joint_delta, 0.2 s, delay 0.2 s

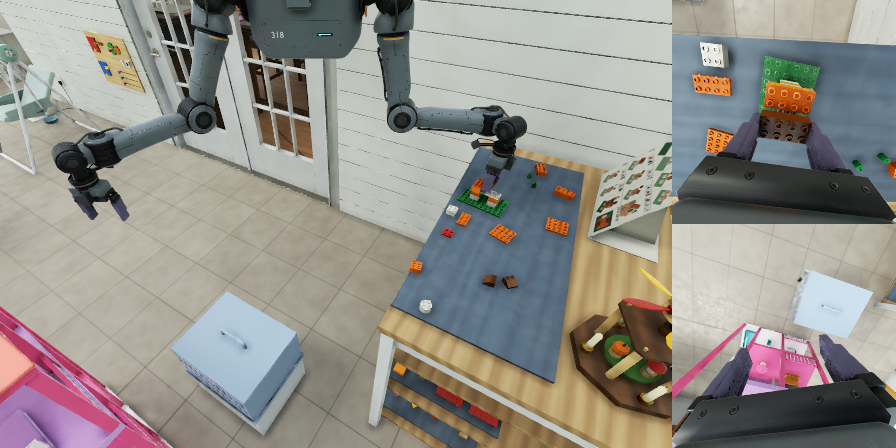R joints 16 15 41 74 2 -96 -45, 415 -602 1007, 0 0 -100, 0 100 0, 94. L joints 4 4 88 89 -50 -95 17, 133 635 960, 0 0 -100, -82 57 0, 63. Torso joints 670. Base. Camera 1125 180 1698, -71 -7 -70, -8 100 -2

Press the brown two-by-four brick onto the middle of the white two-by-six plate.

L474503476475513537512490 B500500500
